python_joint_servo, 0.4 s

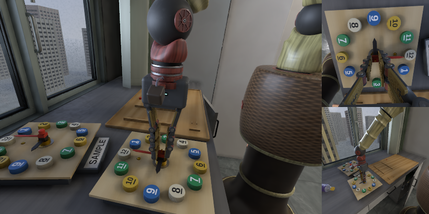R joints -54 37 31 73 0 39 132, 410 530 86, 0 0 -100, 98 20 0, 16. Torso joints 263. Base. Camera 300 835 334, 34 -86 -39, -92 -38 5
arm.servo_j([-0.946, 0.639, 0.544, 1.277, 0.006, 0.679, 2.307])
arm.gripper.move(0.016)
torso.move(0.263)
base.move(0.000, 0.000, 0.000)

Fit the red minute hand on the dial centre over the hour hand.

arm.servo_j([-0.946, 0.635, 0.546, 1.281, 0.007, 0.679, 2.306])
arm.gripper.move(0.031)
